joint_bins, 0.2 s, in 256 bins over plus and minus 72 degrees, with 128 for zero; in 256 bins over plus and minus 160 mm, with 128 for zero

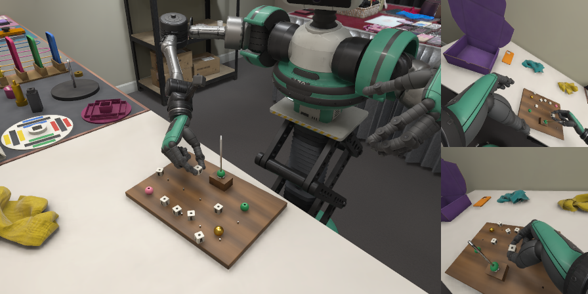R joints 104 49 -106 108 -109 24 -97, 540 -5 75, -6 71 -70, 99 10 1, 4, tips 15 32 124, 16 58 125, 6 44 67, -9 40 60, -21 40 54. L joints 25 70 30 122 90 -92 89, 425 315 301, 30 -76 -58, -80 -53 29, 96, tips 15 12 123, 21 -106 124, 4 -106 125, -13 -107 122, -28 -104 102. Torso joints 247. Camera 932 464 557, -58 -58 -57, -70 71 0

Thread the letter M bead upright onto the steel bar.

129 131 136 139 104 147 161 0 128 128 128 128 128 128 128 128 127 128 129 127 128 129 127 128 128 128 128 128 128 128 255 128 128 128 128 128 128 128 128 128 128 128 128 128 128 128 128
